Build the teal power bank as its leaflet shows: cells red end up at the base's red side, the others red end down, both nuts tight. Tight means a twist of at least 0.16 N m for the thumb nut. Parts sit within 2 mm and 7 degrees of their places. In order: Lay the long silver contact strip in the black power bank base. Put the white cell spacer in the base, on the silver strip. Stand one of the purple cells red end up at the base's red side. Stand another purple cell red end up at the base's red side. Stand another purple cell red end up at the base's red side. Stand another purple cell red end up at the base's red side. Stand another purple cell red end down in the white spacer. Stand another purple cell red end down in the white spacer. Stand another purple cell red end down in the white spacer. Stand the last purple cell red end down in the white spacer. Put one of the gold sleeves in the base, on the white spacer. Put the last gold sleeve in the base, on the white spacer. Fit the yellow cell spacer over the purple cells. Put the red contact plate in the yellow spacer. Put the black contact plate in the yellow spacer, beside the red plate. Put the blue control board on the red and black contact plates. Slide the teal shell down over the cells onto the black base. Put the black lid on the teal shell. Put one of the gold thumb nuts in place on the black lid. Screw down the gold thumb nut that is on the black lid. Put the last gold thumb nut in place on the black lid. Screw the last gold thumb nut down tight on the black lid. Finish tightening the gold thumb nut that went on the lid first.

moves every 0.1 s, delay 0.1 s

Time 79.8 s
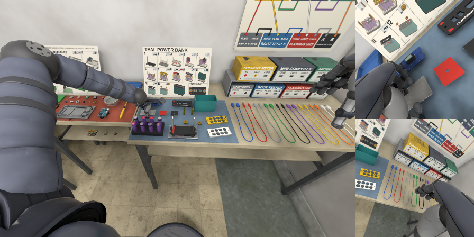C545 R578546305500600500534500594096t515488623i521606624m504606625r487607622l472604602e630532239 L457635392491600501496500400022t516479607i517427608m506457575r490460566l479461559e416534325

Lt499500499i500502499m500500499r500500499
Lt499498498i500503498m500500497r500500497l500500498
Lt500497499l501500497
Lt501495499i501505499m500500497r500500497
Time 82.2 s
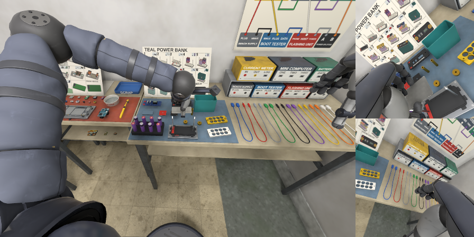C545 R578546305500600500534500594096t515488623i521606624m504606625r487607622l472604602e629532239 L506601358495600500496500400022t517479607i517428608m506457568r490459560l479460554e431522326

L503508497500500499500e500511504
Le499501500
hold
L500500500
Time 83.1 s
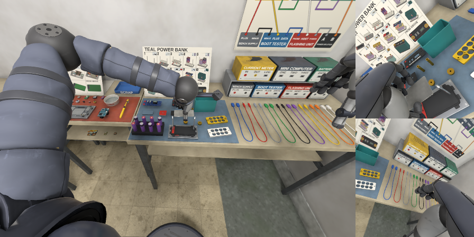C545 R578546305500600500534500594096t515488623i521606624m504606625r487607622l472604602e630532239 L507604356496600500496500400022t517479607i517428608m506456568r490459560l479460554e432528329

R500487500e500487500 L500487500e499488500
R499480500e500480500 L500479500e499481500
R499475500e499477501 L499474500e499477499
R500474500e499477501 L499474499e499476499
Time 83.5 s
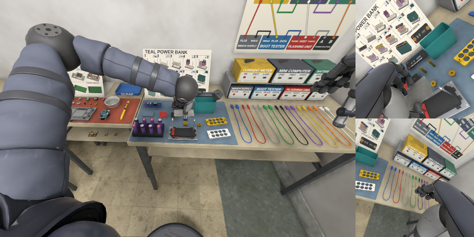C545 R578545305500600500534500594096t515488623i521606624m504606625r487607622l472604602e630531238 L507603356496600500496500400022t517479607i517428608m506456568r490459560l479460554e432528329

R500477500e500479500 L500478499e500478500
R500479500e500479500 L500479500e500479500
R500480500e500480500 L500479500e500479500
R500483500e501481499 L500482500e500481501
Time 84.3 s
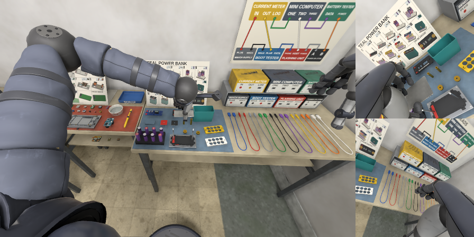C545 R578547305500600500534500594096t515488623i521606624m504606625r487607622l472604602e630532239 L507604356496600500496500400022t517479607i517428608m506456568r490459560l479460554e432528329

hold
hold
L495498499
L487497499e488495495
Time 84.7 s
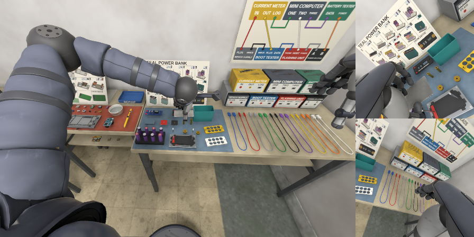C545 R578546305500600500534500594096t515488623i521606624m504606625r487607622l472604602e630532238 L507604356496600500496500400022t517479607i517428608m506456568r490459560l479460554e432528329

L473496499e477487489
L460494498
L452492497e455489479
L449491497e452491474
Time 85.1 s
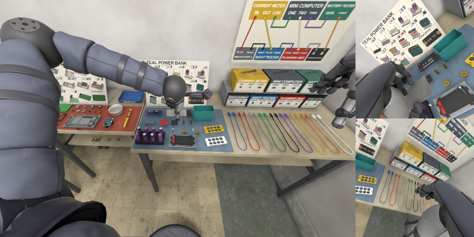C545 R578546305500600500534500594096t515488623i521606624m504606625r487607622l472604602e629532238 L497602356496600500496500400022t517479607i517428608m506456568r490459560l479460554e422525325

L449491498
L450492498
L450492498
L450491498
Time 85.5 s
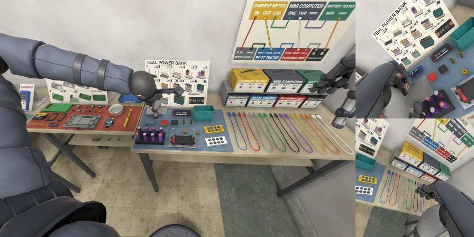C545 R578546305500600500534500594096t515488623i521606624m504606625r487607622l472604602e630532239 L475598355496600501496500400022t517479607i517428608m506456568r490459560l479460554e401525313

L449491497
L450492497
L453493497
L457493498
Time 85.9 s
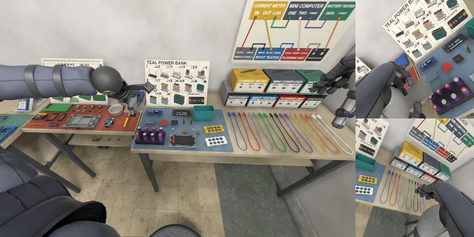C545 R578546305500600500534500594096t515488623i521606624m504606625r487607622l472604602e630532239 L454595354496600500496500400022t517479607i517428608m506456568r490459560l479460554e380537296

L467495499
L479497500
L489498500
hold
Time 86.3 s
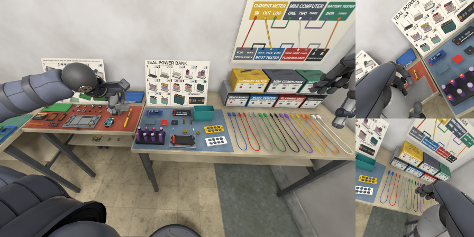C545 R578546305500600500534500594096t515488623i521606624m504606625r487607622l472604602e630532239 L439593353497600500496500400022t517479607i517428608m506456568r490459560l479460554e372554284

hold
hold
hold
hold
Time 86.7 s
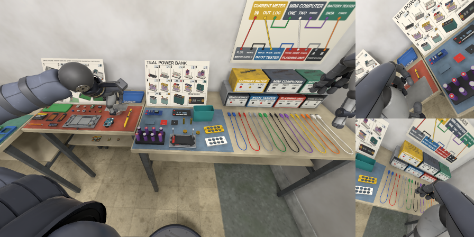C545 R578546305500600500534500594096t515488623i521606624m504606625r487607622l472604602e630532239 L438593353496600500496500400022t517479607i517428608m506456568r490459560l479460554e372556284

hold
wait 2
Re500500500 Le500506500
hold
Re500500500 Le501508501
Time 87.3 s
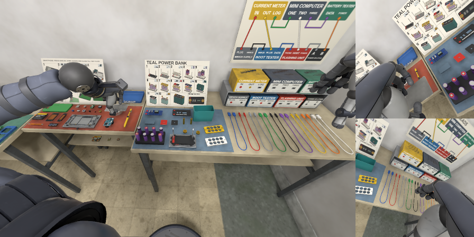C545 R578546305500600500534500594096t515488623i521606624m504606625r487607622l472604602e630532239 L438593353496600500496500400022t517479607i517428608m506456568r490459560l479460554e372556284

hold
L500499500e502513502
Le503520503
Le504525504
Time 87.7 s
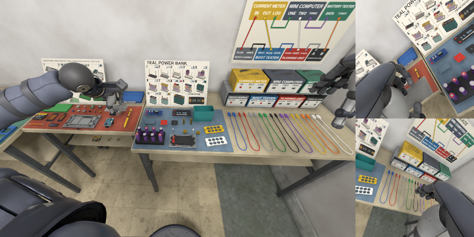C545 R578546305500600500534500594096t515488623i521606624m504606625r487607622l472604602e630532239 L438593353496600500496500400022t517479607i517428608m506456568r490459560l479460554e372560284

Le508529506
L503501500e508525507
L512502501e506506511
L522505501e510502519
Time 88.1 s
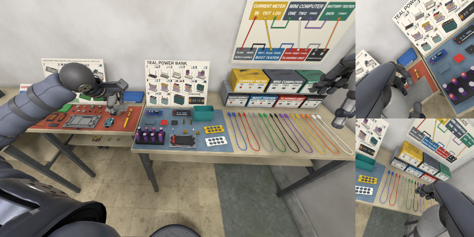C545 R578546305500600500534500594096t515488623i521606624m504606625r487607622l472604602e630532239 L439593353496600500496500400022t517479607i517428608m506456568r490459560l479460554e375571287

L532506501
L541508502
L547509503
L551510503e546526538
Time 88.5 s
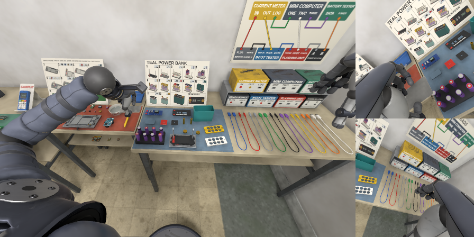C545 R578546305500600500534500594096t515488623i521606624m504606625r487607622l472604602e630532239 L456596354496600500496500400022t517479607i517428608m506456568r490459560l479460554e389583302

L553510502e544513535
L553509501e540503532
L552509501500501500500e540499529
L551510502e542498526
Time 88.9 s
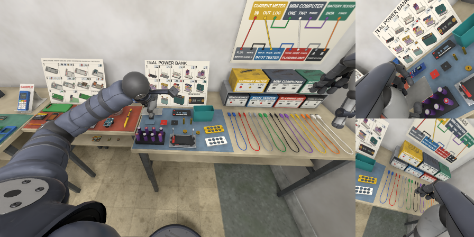C545 R578546305500600500534500594096t515488623i521606624m504606625r487607622l472604602e630532239 L476600355496600500496500400022t517479607i517428608m506456568r490459560l479460554e403586314

L551511502e544503521
L551512502e546508516
L547520501e542512509
L540529501e533515503
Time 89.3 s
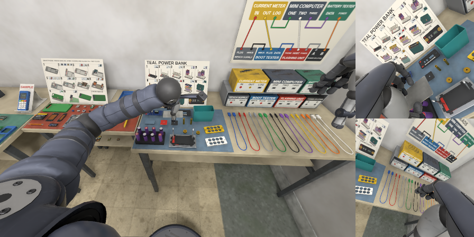C545 R578546305500600500534500594096t515488623i521606624m504606625r487607622l472604602e630532238 L500607356495600500496500400022t517479607i517428608m506456568r490459560l479460554e427589324

L526540501e517518496
L512548501e503520490
L503552500e494521486
L499553499e492519486
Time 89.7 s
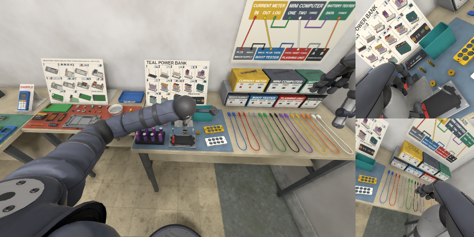C545 R578546305500600500534500594096t515488623i521606624m504606625r487607622l472604602e629532239 L508623356495600500496500400022t517479607i517428608m506456568r490459560l479460554e431594322

L498550500
L499544500
L500532500e499516487
L500521499e500512491
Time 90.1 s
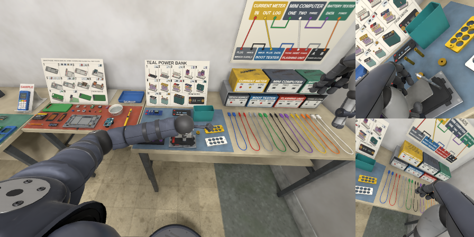C545 R578546305500600500534500594096t515488623i521606624m504606625r487607622l472604602e630532239 L507643356495600500496500400022t517479607i517428608m506456568r490459560l479460554e429602317

L500510500
hold
hold
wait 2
L499504499
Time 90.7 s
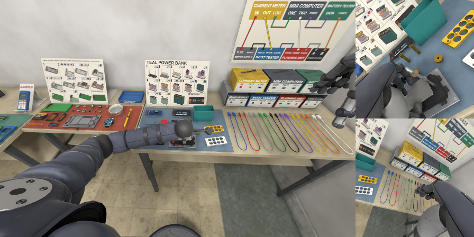C545 R578546305500600500534500594096t515488623i521606624m504606625r487607622l472604602e630532239 L508647356496600500496500400022t517479607i517428608m506456568r490459560l479460554e429605315

L499509499500501500500
L499511500500502500500
L499509500
L499506500
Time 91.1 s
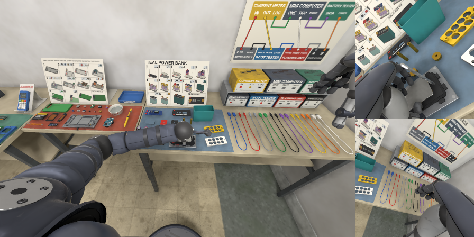C545 R578546305500600500534500594096t515488623i521606624m504606625r487607622l472604602e630532239 L507650356496600500494500400022t517479607i517428608m506456568r490459560l479460554e429606314

L500504500
L500502500
hold
hold
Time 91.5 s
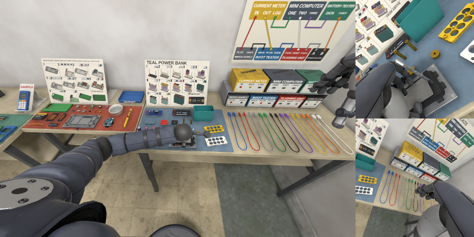C545 R578546305500600500534500594096t515488623i521606624m504606625r487607622l472604602e630532239 L507652356496600500494500400022t517479607i517428608m506456568r490459560l479460554e428606313

Lt499499500i500503499
Lt500500499i500501500
Lt500502500i500498500
Lt500503500i500497500
Lt498504501i500495500
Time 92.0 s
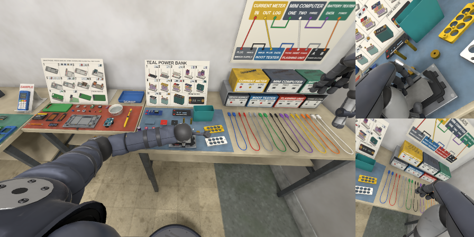C545 R578546305500600500534500594096t515488623i521606624m504606625r487607622l472604602e630532239 L507652356496600500494500400023t517480606i517428608m506456568r490459560l479460554e428606313

Lt500503500
Lt500502500
Li499498500m500500502r500500502l500500502
L500499500i499499500m500500504r500502503l500501503
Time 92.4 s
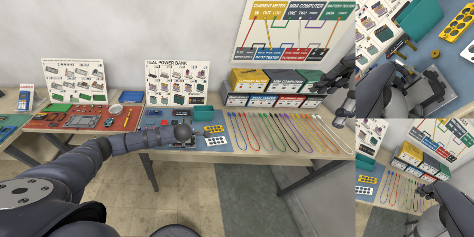C545 R578546305500600500534500594096t515488623i521606624m504606625r487607622l472604602e630532239 L507652356496600500494500400029t517484607i517423608m506457568r490459560l479460554e428606313

L500496500m500500505r500502503l500501504
L500494500t500491500i501509500m500500505r500501505l501501504
Lt501488500i501511500
Lt500494500i500501499
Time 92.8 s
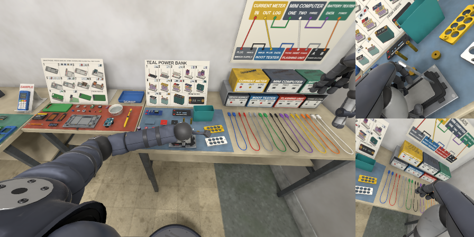C545 R578546305500600500534500594096t515488623i521606624m504606625r487607622l472604602e630532239 L507650356496600500494500400020t517478607i517429608m506457574r490460565l479461559e428606313

Lt500499499i500501499m500500499r500499499l500500499
Li501503500m500499500r500499500l500499500
Li501505500m500499500l500500501
Lt500497500i500504500m500500501r500500501l500500501
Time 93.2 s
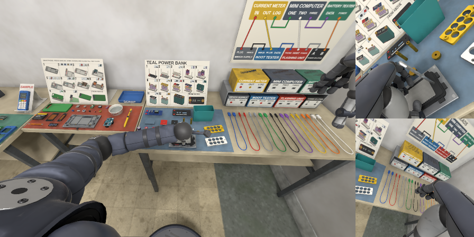C545 R578546305500600500534500594096t515488623i521606624m504606625r487607622l472604602e630532239 L507650356496600500494500400017t517476606i518432608m506456574r490459566l479461559e428606313

Li499500500
Lt500498499i500502499m500501499r500500499l500500499
Lt500499500i500501500m499500500r500501500l501500500
Li500502500m500500499r500500499l501500499
Lt501497499i501504499m500500498r500500498l501500498
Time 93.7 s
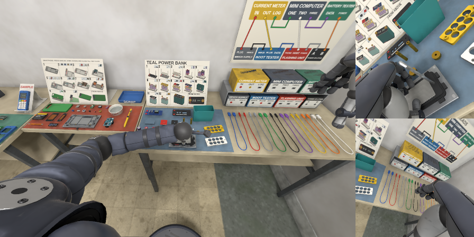C545 R578546305500600500534500594096t515488623i521606624m504606625r487607622l472604602e630532239 L507650356496600500494500400013t517473606i517434607m506457574r490460566l479461560e428606313

L500502500t500499500i500501500m501500500r500499500l501500500
L500504500i500499500m500500501r500500501l500500501
L500505500
L500503501
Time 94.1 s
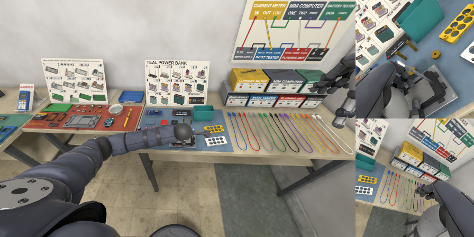C545 R578546305500600500534500594096t515488623i521606624m504606625r487607622l472604602e630532239 L507651356496600500494500400011t517472606i518435607m506457574r490460566l479461559e428606313

hold
L499501499500498500500
L499500498
L500500498500501500500
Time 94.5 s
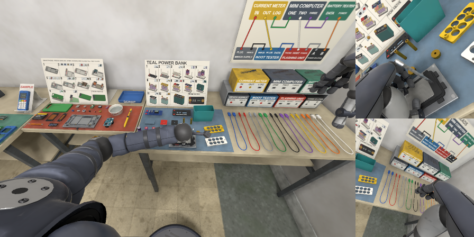C545 R578546305500600500534500594096t515488623i521606624m504606625r487607622l472604602e630532239 L507652356496600500495500400012t517472606i518434607m506457574r490460566l479461560e428607313

L501500499500503500500
L502500500500503500500
L501500501
L499500502500500500500
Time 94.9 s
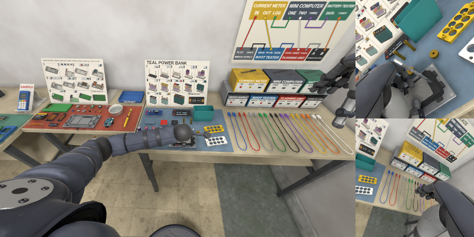C545 R578546305500600500534500594096t515488623i521606624m504606625r487607622l472604602e630532239 L508652356496600500492500400012t517472606i518434607m506457574r490460566l479461560e428607313

L499499501500498500500
L499497500
L500496499
hold
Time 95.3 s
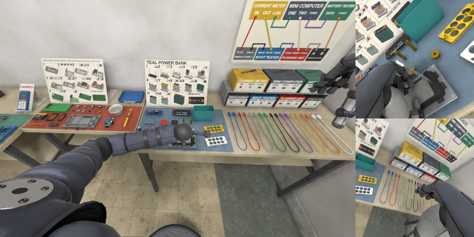C545 R578546305500600500534500594096t515488623i521606624m504606625r487607622l472604602e630532239 L507651356496600500494500400012t517472606i518434607m506457574r490460566l479461560e428607313

hold
hold
L500490499
L500478499t500505500i499495500
L501463500t498513502i498487501e501487511
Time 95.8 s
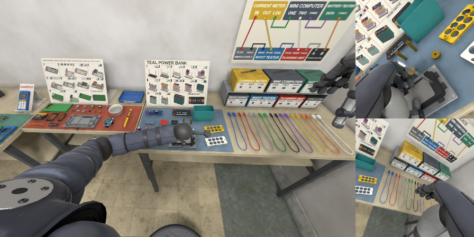C545 R578546305500600500534500594096t515488623i521606624m504606625r487607622l472604602e630532239 L507650356496600500494500400012t517472606i518434607m506457574r490460566l479461560e428606313

L504454500t499512503i498486503e507483514
L514455501500499500500t499510503e519485515
L526464500500497501500i499496502
L539481500500495501500
